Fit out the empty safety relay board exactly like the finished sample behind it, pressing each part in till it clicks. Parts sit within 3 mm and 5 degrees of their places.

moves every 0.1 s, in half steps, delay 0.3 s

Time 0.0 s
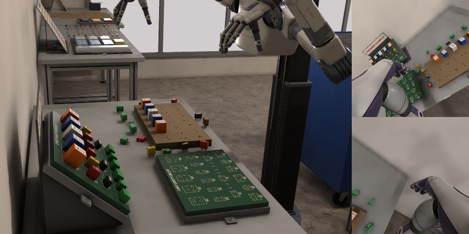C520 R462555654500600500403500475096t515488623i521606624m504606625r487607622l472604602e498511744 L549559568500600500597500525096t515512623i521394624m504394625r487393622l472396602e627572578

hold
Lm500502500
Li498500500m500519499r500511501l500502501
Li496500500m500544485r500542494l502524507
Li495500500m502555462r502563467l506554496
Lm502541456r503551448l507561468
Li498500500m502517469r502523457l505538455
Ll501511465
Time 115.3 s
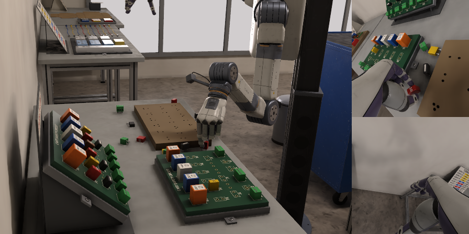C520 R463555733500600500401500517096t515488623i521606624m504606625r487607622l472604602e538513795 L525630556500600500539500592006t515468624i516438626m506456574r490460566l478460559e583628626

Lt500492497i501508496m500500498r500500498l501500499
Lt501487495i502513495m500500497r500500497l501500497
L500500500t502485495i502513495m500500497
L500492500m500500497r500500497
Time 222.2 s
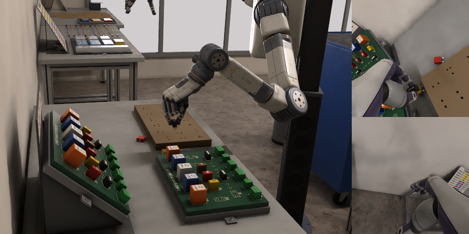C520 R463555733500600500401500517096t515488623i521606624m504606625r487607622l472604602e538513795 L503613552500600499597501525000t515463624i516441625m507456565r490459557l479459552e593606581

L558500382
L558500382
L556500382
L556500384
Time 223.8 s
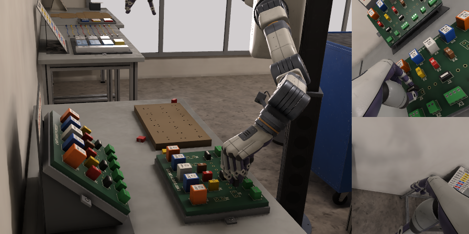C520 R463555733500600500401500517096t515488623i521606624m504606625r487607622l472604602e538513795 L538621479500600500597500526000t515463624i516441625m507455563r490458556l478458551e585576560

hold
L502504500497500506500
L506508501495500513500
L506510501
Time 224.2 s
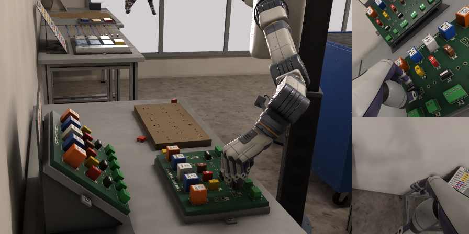C520 R463555733500600500401500517096t515488623i521606624m504606625r487607622l472604602e538513795 L539622479500600500596500526000t515463624i516441625m507455563r490458556l478458551e585576560

L504510500
L500508500
L498510500
hold
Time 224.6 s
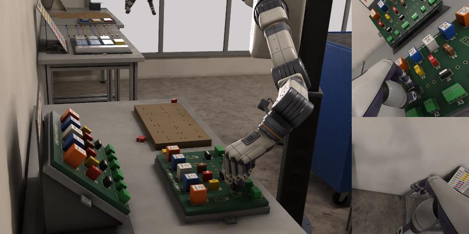C520 R463555733500600500401500517096t515488623i521606624m504606625r487607622l472604602e538513795 L539623479495600498596505526000t515463624i516441625m507455563r490458556l478458551e587579561

hold
L500500500
hold
hold
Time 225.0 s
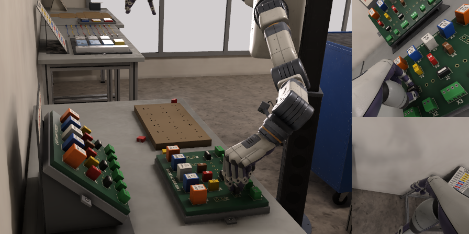C520 R463555733500600500401500517096t515488623i521606624m504606625r487607622l472604602e538513795 L539625479495600498596506526000t515463624i516441625m507455563r490458556l478458551e586579561

L500510500
L500518500
L500522500
L500522500
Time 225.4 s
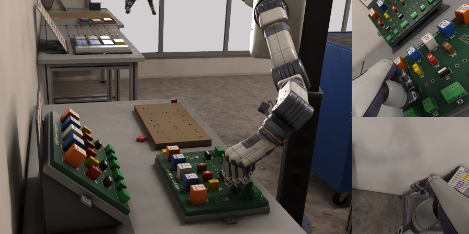C520 R463555733500600500401500517096t515488623i521606624m504606625r487607622l472604602e538513795 L539625479495600498596506526000t515463624i516441625m507455563r490458556l478458551e586580561

L500522500
hold
hold
L500508498
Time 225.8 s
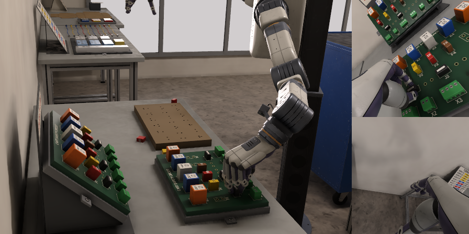C520 R463555733500600500401500517096t515488623i521606624m504606625r487607622l472604602e538513795 L539627479494600497596506526000t515463624i516441625m507455563r490458556l478458551e586580561

L500496500t502487496i502512496r500499500
L500494500t502488496
Li502511496
L500496500t502489496
Li502511497
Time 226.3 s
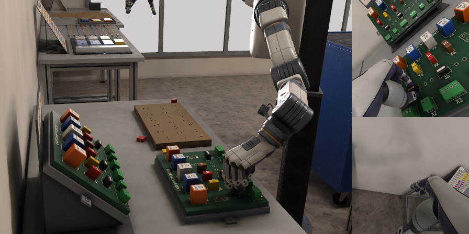C520 R463556733500600500401500517096t515488623i521606624m504606625r487607622l472604602e538513795 L539626479495600497596506526000t515463624i516441625m507455563r490458556l478458551e586580561

hold
Lt501495499i501505499
Lt500499500i500500499
Lt500502500i500498500
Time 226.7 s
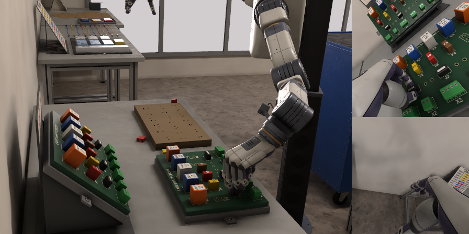C520 R463555733500600500401500517096t515488623i521606624m504606625r487607622l472604602e538513795 L539626479495600498596506526000t515463624i516441626m507455563r490457556l478458551e586580561

Lt500503500i499496500
L500488502t500503500i499496500
L499470506i499498500
L495458527500502500500t500503500m500500502r500500503l500500502
L489458560500506500500m500501507r500501504l501502505
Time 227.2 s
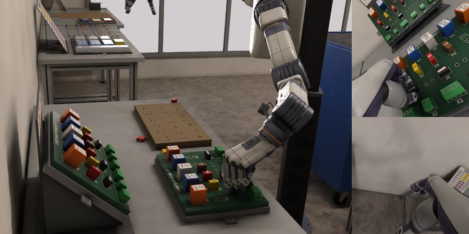C520 R463555733500600500401500517096t515488623i521606624m504606625r487607622l472604602e538513795 L539626479495600498596506526004t515466625i516439626m507455563r490457556l478458551e586580561

L483468593502510500500m500501505r500504505l501503506
L478482614502512498500m500502505r500502505l500501503
L473492624502514498500m500502504r500500504l500500502
L471500628502514500500r500499503l500500502
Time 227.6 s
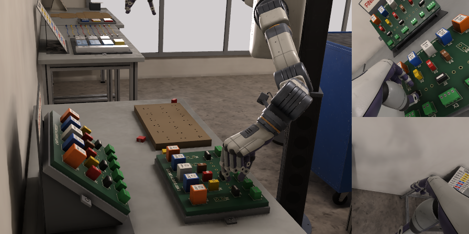C520 R463555732500600500401500517096t515488623i521606624m504606625r487607622l472604602e538513795 L538619484495600497597506525008t515469625i515436626m507456565r490457559l478458553e590584564

L471500628502514500500m499500502r500500502
L473502630502514500500m499499502r500500502
L473500628502514500500r500500502l500500501
L473502628504514500500r500500501
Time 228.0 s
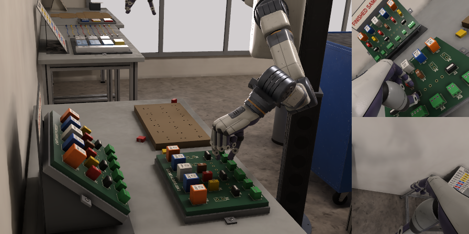C520 R463555733500600500401500517096t515488623i521606624m504606625r487607622l472604602e538513795 L533616506496600497598505517007t515470625i515436626m507458571r490459564l478460557e598598574

L471502626504514500500m500499501
L471502626504514500500m500499501l501501501
L469502627502514500500m500499501
L469500629502516498500
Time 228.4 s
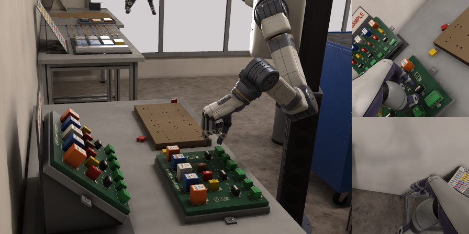C520 R463555733500600500401500517096t515488623i521606624m504606625r487607622l472604602e538513795 L528616531496600498600504508007t515470625i515436626m506458573r490459566l478460559e603607584

L469500629502516498500
L467500625502514500500
L463502623502514500500
L460502622502514500500
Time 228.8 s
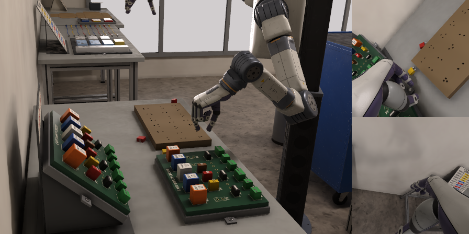C520 R463555733500600500401500517096t515488623i521606624m504606625r487607622l472604602e538513795 L523617556497600499600503499008t515470625i515437626m506457574r490459566l479461560e605612592

L459500624502516498500
L456500620502514498500
L454500622502514498500
L454500620500514500500e449516514
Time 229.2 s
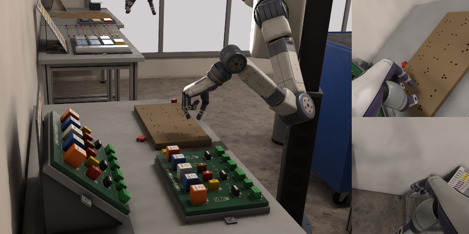C520 R463555733500600500401500517096t515488623i521606624m504606625r487607622l472604602e538513795 L516617580497600499599503489008t515470625i515437626m506457574r490459566l479461560e604615596

L456500622500514500500
L457500624500512500500
L461500624502512500500
L465500625502512500500
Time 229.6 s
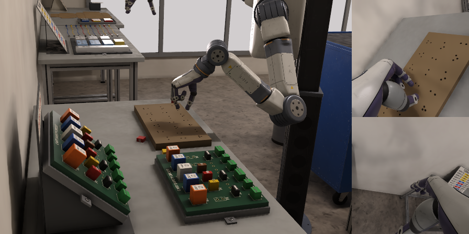C520 R463555733500600500401500517096t515488623i521606624m504606625r487607622l472604602e538513795 L508617603499600499598501480008t515470625i515437626m506457574r490459566l479461560e596618598

L471500624502512500500e432518540
L476502622500512500500e435518548
L490506614500510500500
L506512602500510500500
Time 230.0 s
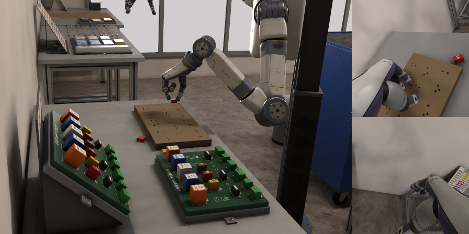C520 R463555733500600500401500517096t515488623i521606624m504606625r487607622l472604602e538513795 L500617627499600500596501472008t515470625i515437626m506457574r490459566l479461560e583621601

L520520580502508500500
L525526557502506500500
L523530538
L512528519500502500500
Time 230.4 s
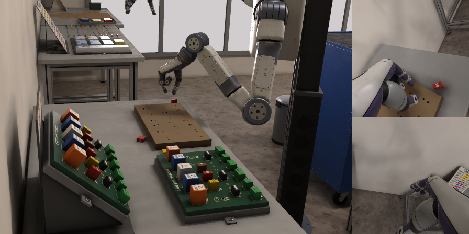C520 R463556733500600500401500517096t515488623i521606624m504606625r487607622l472604602e538513795 L497618649499600499594500465008t515470625i515437626m506457574r490459566l479461560e574624610

L505520505
L500512500
hold
hold
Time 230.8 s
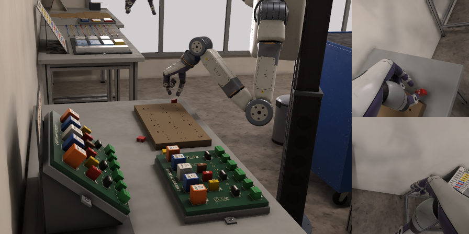C520 R463555733500600500401500517096t515488623i521606624m504606625r487607622l472604602e538513795 L501623658500600500593500463008t515470625i515437626m506457574r490459566l479461560e578625614

hold
L502508500500498500500
L504518500500494498500
L504524502
L502524500
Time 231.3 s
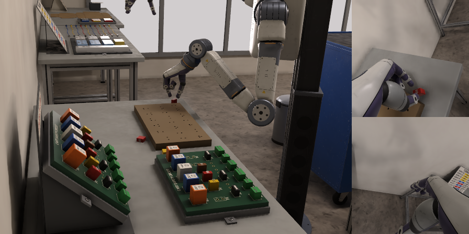C520 R463555733500600500401500517096t515488623i521606624m504606625r487607622l472604602e538513795 L501625658500600500593500462008t515470625i515437626m506457574r490459566l479461560e579625613

L500518500
L500514500
hold
hold
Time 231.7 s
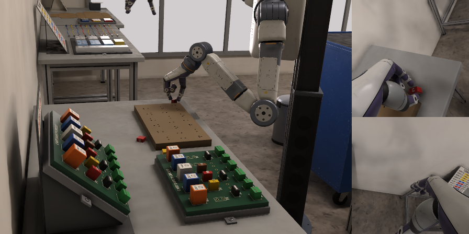C520 R463555733500600500401500517096t515488623i521606624m504606625r487607622l472604602e538513795 L502628658500600500594499465008t515470625i515437626m506457574r490459566l479461560e582626614

hold
Lt500494500i501506500
hold
Lt500494500i501506500
Lt500497499i500504499
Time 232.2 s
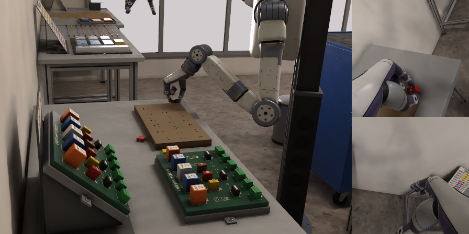C520 R463555733500600500401500517096t515488623i521606624m504606625r487607622l472604602e538513795 L502630658500600500594500465008t515470625i515437626m506457574r490459566l479461560e584625613

Lt500492497i501509497m500500499r500500498l500500499
Lt501487495i502514494m500500497r500500497l500500497
Lt501485495i502515494l501500497
L500494500t501485495m500500497r500500497
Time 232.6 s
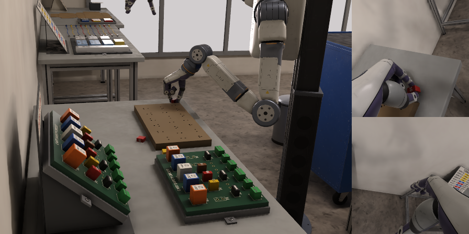C520 R463555733500600500401500517096t515488623i521606624m504606625r487607622l472604602e538513795 L502630658500600500594500465002t515466625i516440626m506457574r490459566l479461560e584625613

L500484500m500500497r500500497l501499497
L500466498m500500497
L495454495500496500500m500500497r500500497l500500498
L477450473500486500500m500500497r500500497l500500498
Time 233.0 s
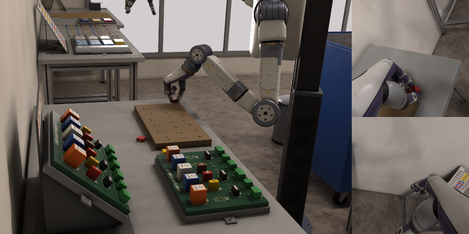C520 R463555733500600500401500517096t515488623i521606624m504606625r487607622l472604602e538513795 L502630658500600500594499465001t515465624i516442625m506456571r490460563l479461557e584625613

L457454445500476500500
L459466412500464500500m500500497r500499497l500499498
L475478390500454500500
L495490378500450500500m500500497e524496485
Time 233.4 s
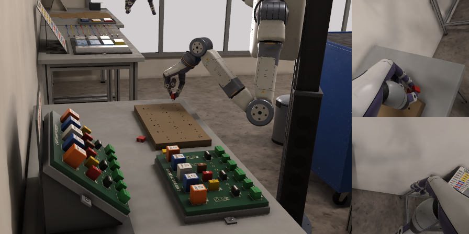C520 R463555733500600500401500517096t515488623i521606624m504606625r487607622l472604602e538513795 L500622656500600500595500468001t515465624i516442625m506456568r490460559l479461554e577625614

L507496372500448500500m500499498r499499499l500499499
L515500373500448500500
L517502373498448500500
L521500373498448500500
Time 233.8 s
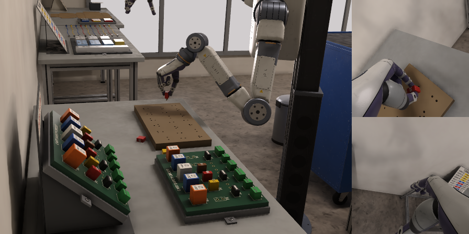C520 R463555733500600500401500517096t515488623i521606624m504606625r487607622l472604602e538513795 L495617637500600500600500495001t515465624i516442625m506456565r491459557l479460552e575624611

L525500374498446500500
L529500376498446500500
L533502377498444500500
L535502377498442498500
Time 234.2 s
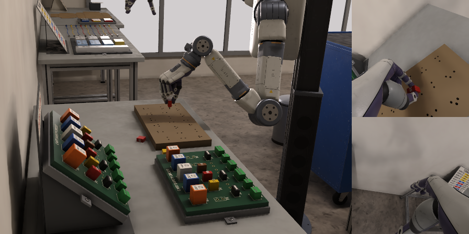C520 R463555733500600500401500517096t515488623i521606624m504606625r487607622l472604602e538513795 L498617612500600501596500530001t515465624i516442625m506455563r490458556l478459551e582624609

L537502377500440498500
L537500375500440498500
L535500377498440500500
L531500375498438500500
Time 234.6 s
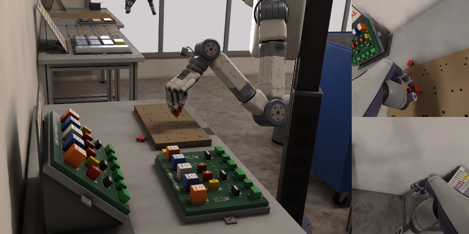C520 R463555733500600500401500517096t515488623i521606624m504606625r487607622l472604602e538513795 L504617589499600501578500562001t515465624i516442625m506455563r490458556l478459551e586623608

L527500376498438498500
L521500373498440498500e465482464
L517502373498442498500e461476458
L515502373498444500500e458474457
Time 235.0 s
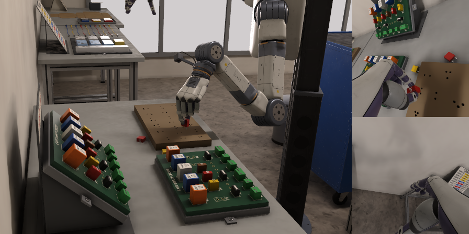C520 R463555733500600500401500517096t515488623i521606624m504606625r487607622l472604602e538513795 L511617565499600501548500588001t515465624i516442625m506455563r490458556l478459551e583622605

L514502379498446500500e455470457
L511502392498450498500e457468459
L509504404498456498500e459468463
L506508421498464498500e468474470
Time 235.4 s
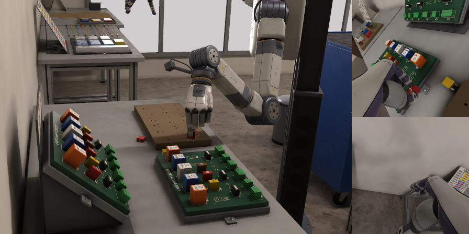C520 R463555733500600500401500517096t515488623i521606624m504606625r487607622l472604602e538513795 L515617541499600501511499599001t515465624i516442625m506455563r490458556l478459551e576618598

L505510439498472500500
L501514462498484500500
L502516482498492500500
L501514494
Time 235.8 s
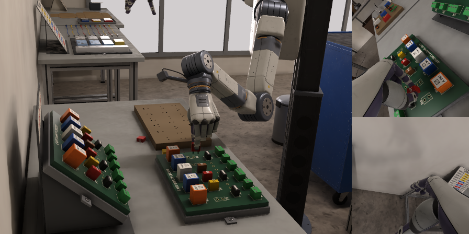C520 R463555733500600500401500517096t515488623i521606624m504606625r487607622l472604602e538513795 L517618522499600501481499598001t515465624i516442625m506455563r490458556l478459551e568612591

hold
hold
hold
L498502500500492500500
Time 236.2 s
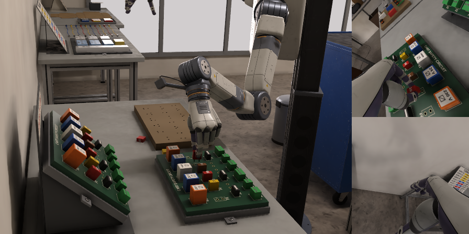C520 R463555733500600500401500517096t515488623i521606624m504606625r487607622l472604602e538513795 L517621516499600500473500596001t515465624i516442625m506455563r490458556l478459551e566611590

L498502500500484500500
L496502500498480500500
L496502502498482500500
L498504502500488500500
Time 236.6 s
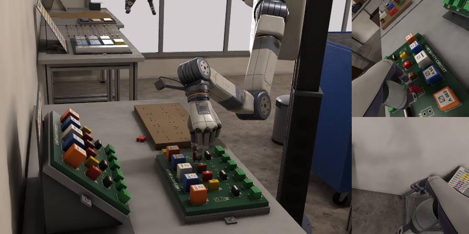C520 R463555733500600500401500517096t515488623i521606624m504606625r487607622l472604602e538513795 L517621516499600500471500596001t515465624i516442625m506455563r490458556l478459551e566611590

L500506500
L500506500
L500508500
L500510500
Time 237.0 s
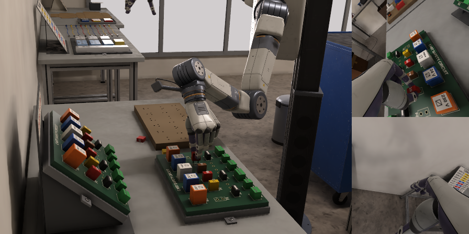C520 R463555733500600500401500517096t515488623i521606624m504606625r487607622l472604602e538513795 L517622517499600499461500592001t515465624i516442625m506455563r490458556l478459551e563611590

L500512500
hold
hold
L500506500
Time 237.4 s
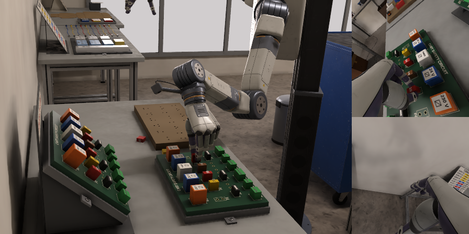C520 R463555733500600500401500517096t515488623i521606624m504606625r487607622l472604602e538513795 L517623516499600499461501592001t515465624i516442625m506455563r490458556l478459551e563611591

hold
hold
L500512500t502479492i503520492r500499500
L500520500t503477491i504521491
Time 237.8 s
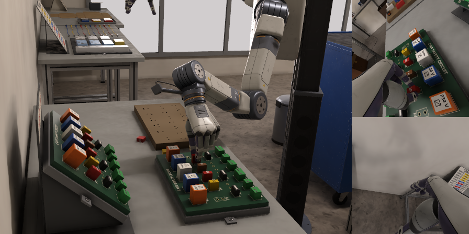C520 R463555733500600500401500517096t515488623i521606624m504606625r487607622l472604602e538513795 L517624517499600499461501592001t515465624i516442625m506455563r490458556l478459551e563611591

L500526500
L500530500i504522491m500500499
L500526500r500499499
hold
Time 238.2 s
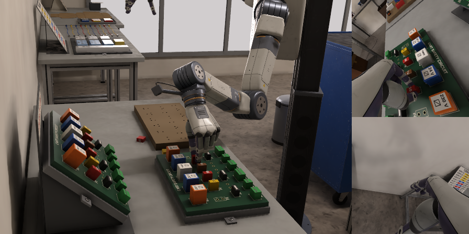C520 R463555733500600500401500517096t515488623i521606624m504606625r487607622l472604602e538513795 L517624516499600499461501592001t515464624i516442625m506455563r490458556l478459551e563611591

L498522498502500498500
hold
hold
L498508498t502482493i501519492
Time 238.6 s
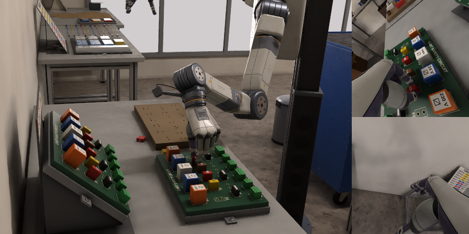C520 R463555733500600500401500517096t515488623i521606624m504606625r487607622l472604602e538513795 L517626517499600498461501592000t516464624i518442626m506455562r490457556l478459551e564612592

L498496498t501484495i500516494
L498496498t501486495i500515494
L498496500t502487496i501514495
Lt503487496i502512496
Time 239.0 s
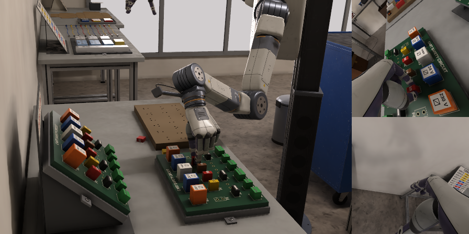C520 R463555733500600500401500517096t515488623i521606624m504606625r487607622l472604602e538513795 L517625517499600498461501592000t516464624i518442626m506455562r490457556l478459551e564612592

Lt503488496
Lt502489497i501512496
Lt501494498i500506498
L500500500t500499500i501500500
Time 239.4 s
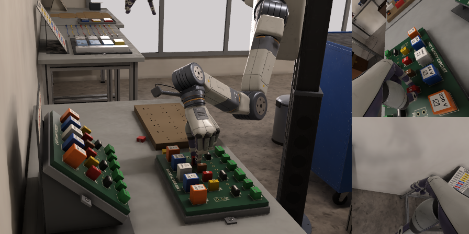C520 R463555733500600500401500517096t515488623i521606624m504606625r487607622l472604602e538513795 L517625517500600499461501592001t515464624i516441626m506455562r490457556l478459551e563612591

Lt500502500i500498500
Lt500504500i500496500
Lt500504500i499496500
Li500497500
Lm500501505r500502504l500500503
Li499500500m500501504r500501503l500501503
L500494500m500501508r500502507l501502506
